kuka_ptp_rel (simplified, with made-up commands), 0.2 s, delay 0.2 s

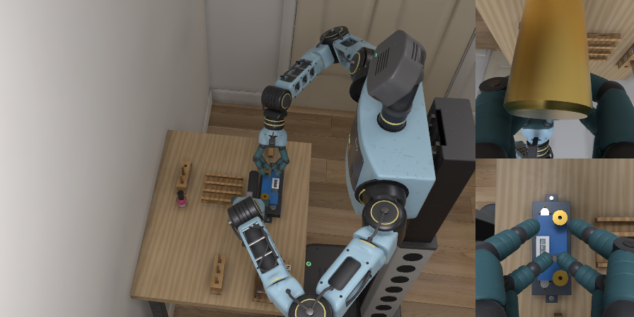R joints 16 60 -41 134 72 -67 57, 325 -97 136, 2 56 -83, 100 -4 0, 27, tips 19 -22 131, 19 21 131, -19 9 128, -19 -9 128. L joints 80 61 -92 125 100 -56 -124, 375 78 201, -4 -55 -83, 100 -5 -2, 0, tips 19 3 128, 19 -6 128, -19 -17 131, -19 17 131. Torso joints 779. Base. Camera 357 877 1606, 4 -56 -82, -100 -7 0

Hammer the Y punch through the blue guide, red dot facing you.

R: PTP_REL {A1 -1.50, A2 0.94, A3 -0.17, A4 1.35, A5 -1.42, A6 1.19, A7 1.22}
L: PTP_REL {A1 -0.01, A2 -0.02, A3 0.00, A4 -0.05, A5 0.02, A6 -0.01, A7 -0.03}
